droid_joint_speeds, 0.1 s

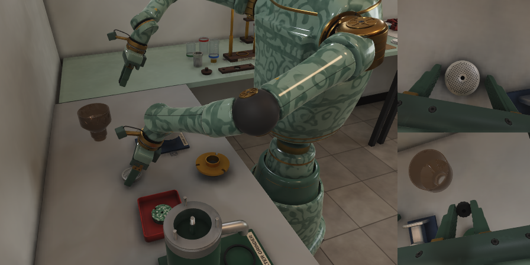R joints 115 43 -120 101 -125 64 -132, 594 -231 173, 47 1 -88, 1 -100 -1, 24. L joints 84 20 -106 77 -142 57 44, 619 79 17, 48 -14 -86, -28 -96 -1, 78. Torso joints 312. Base. Camera 614 769 604, -24 -79 -56, -96 29 -1

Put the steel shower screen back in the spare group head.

[0.00, 0.00, 0.00, 0.00, 0.00, 0.00, 0.00, 0.83, 0.01, 0.02, 0.00, 0.02, 0.01, 0.00, -0.01, 0.51, 0.000, 0.000, 0.000, 0.00]
